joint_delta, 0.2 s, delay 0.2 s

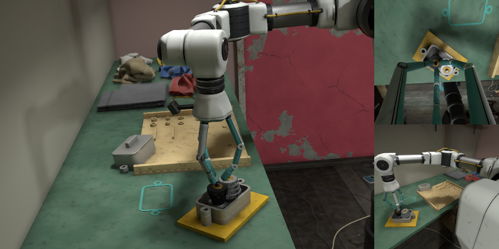R joints 93 1 -89 77 -91 91 14, 478 178 109, -1 0 -100, -47 -88 0, 18, tips 0 -15 199, 13 8 199, -13 8 199. Torso joints 313. Base. Camera 443 1108 608, 9 -93 -37, -99 -7 -8

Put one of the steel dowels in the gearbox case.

R508641509634511512447499t500500500i500500500m500500500 B500500500
